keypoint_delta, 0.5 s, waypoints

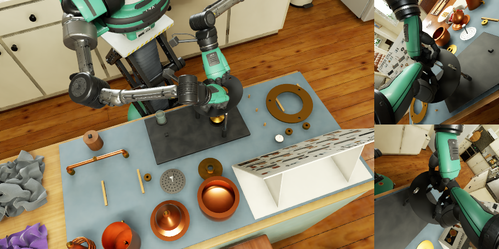R 27 757 514, -1 100 -4, 72 4 70, 0, tips 19 48 98, 18 63 107, 6 45 63, -10 43 56, -22 42 51. L 44 758 607, 12 99 4, -25 -1 97, 0, tips 21 -58 94, 18 -57 108, 6 -45 62, -10 -43 56, -22 -42 51. Base. Camera 929, -6 85 52, 100 7 0

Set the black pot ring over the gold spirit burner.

R491492497501500502501500502t502512494i508466478m500501499r500500500l500500500 L495492509500500497500500497t500494501i507528478m500499498r500499498l500499498 B500500500
